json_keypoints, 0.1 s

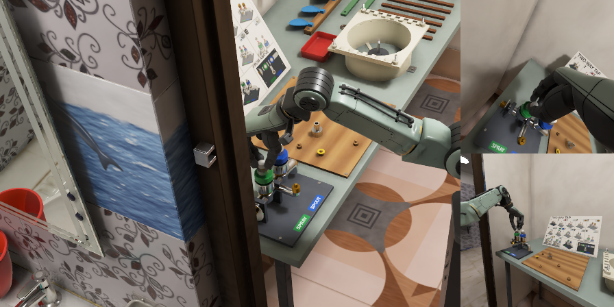R 118 515 166, 0 0 -100, 40 92 0, 9, tips 20 42 149, 31 71 150, 8 70 150, -13 52 68. Camera -1084 283 1347, 71 18 -68, 15 -98 -10
{"arm": {"points": [117.8, 514.6, 286.2, 112.3, 501.4, 166.1, 124.0, 528.3, 166.2], "thumb": [20.1, 42.0, 149.0], "index": [30.9, 70.7, 150.0], "middle": [8.1, 70.3, 149.9], "ring": [-13.3, 51.7, 67.7]}}

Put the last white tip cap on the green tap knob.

{"arm": {"points": [117.8, 514.7, 286.3, 112.3, 501.3, 166.2, 124.1, 528.8, 166.4], "thumb": [20.0, 42.0, 147.9], "index": [31.0, 71.6, 150.0], "middle": [8.0, 71.2, 149.8], "ring": [-13.3, 51.8, 67.7]}}
